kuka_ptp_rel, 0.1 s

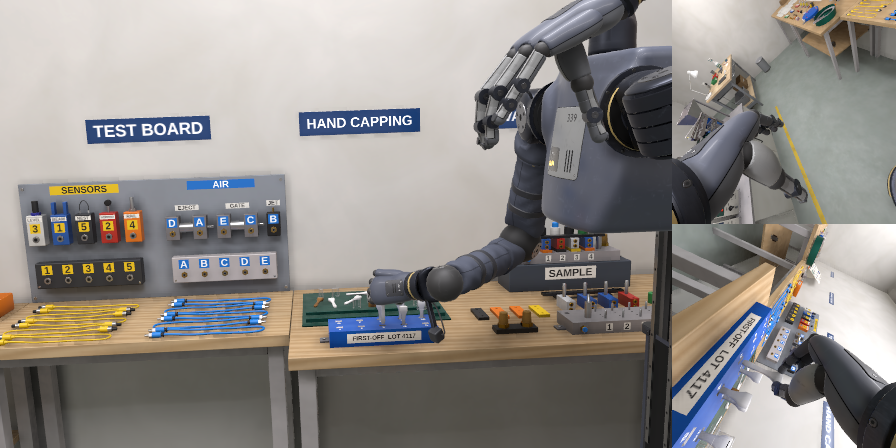R joints -3 31 -42 112 -55 -96 15, 396 -345 107, 2 -95 -31, 100 2 0, 6, tips 16 30 125, 16 59 125, 6 45 63, -10 43 56, -22 42 51. L joints 68 122 -29 139 112 -74 29, 291 366 485, 0 0 -100, -100 0 0, 96, tips 15 12 123, 21 -106 124, 4 -106 125, -13 -107 122, -28 -104 102. Torso joints 807. Base. Camera 519 995 505, -2 -99 -17, -100 2 -4

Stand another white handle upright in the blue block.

R: PTP_REL {A1 0.31, A2 -0.20, A3 -0.10, A4 -0.53, A5 0.01, A6 0.02, A7 -0.36}
R: GRIP(0.0)
